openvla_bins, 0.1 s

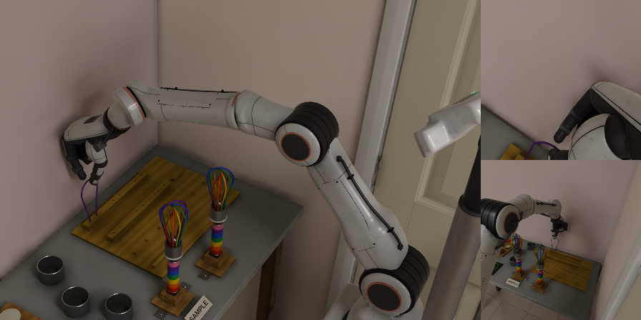R -369 37 1894, -6 77 63, -87 -36 35, 1, tips 21 50 176, 23 83 178, 9 62 106, -14 57 94, -30 55 84. Base. Camera 1395, 6 -78 -63

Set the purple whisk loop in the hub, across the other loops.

128 129 128 128 128 128 0 128 130 128 128 125 128 128 128 128 128 128 128 128 128 128 128 128 128
